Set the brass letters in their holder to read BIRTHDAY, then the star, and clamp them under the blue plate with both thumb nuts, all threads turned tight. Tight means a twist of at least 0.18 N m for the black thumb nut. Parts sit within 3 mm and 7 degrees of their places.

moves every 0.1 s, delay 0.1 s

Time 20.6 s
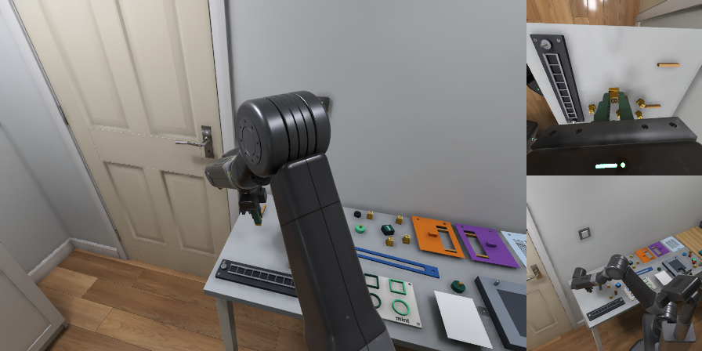C534 R495651400520598503516494599014e506538328

R467517447496506500500
R473528456497505500500
R480534467498504500500
R488527480
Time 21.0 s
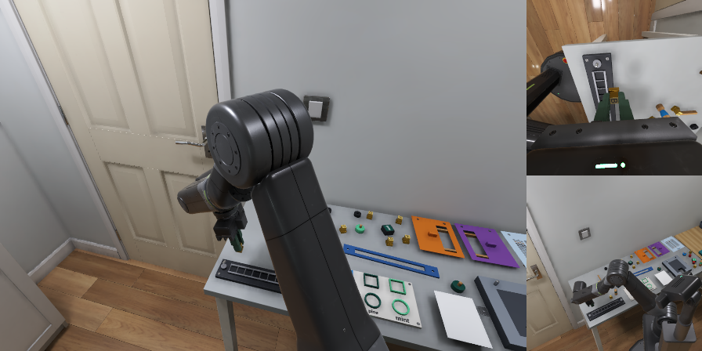C534 R483656380520598497523498597014e499536320

R495516491499501501500
R500506497
R501502499
hold
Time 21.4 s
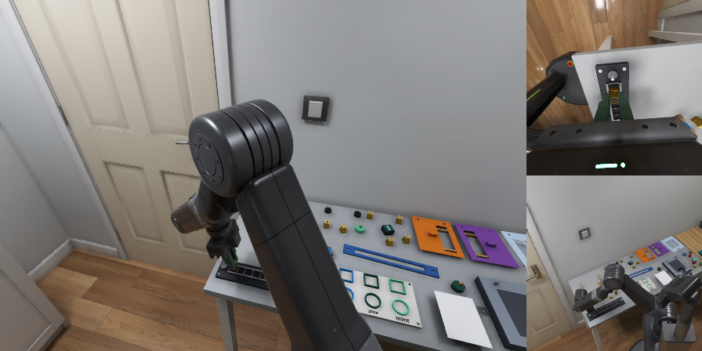C534 R479666373520598494526500597014e494540321

hold
R501501500
R501503500501500500500
R500506500
